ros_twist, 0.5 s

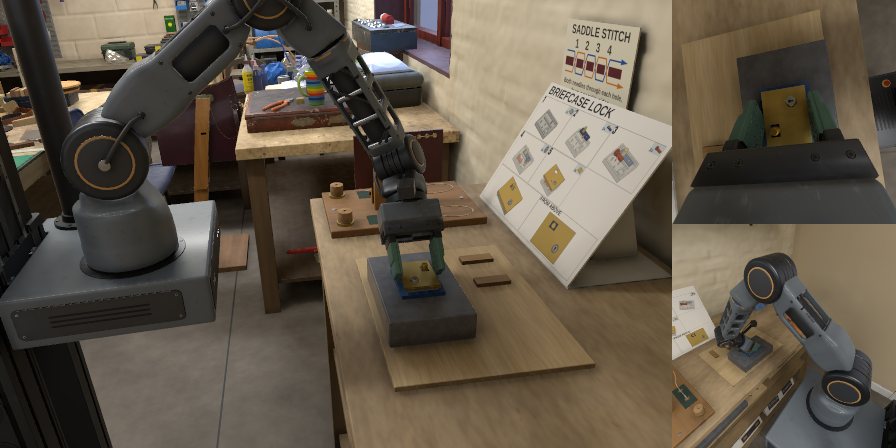R 497 -89 85, -4 -71 -71, -100 6 -1, 55. Base. Camera 268 -790 507, 13 90 -42, 98 -17 -5

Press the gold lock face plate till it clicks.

twist: {linear: {x: 0.000, y: 0.000, z: -0.005}, angular: {x: 0.00, y: 0.00, z: 0.00}}
gripper: {position: 0.070}
cmd_vel: {linear: {x: 0.000, y: 0.000}, angular: {z: 0.000}}
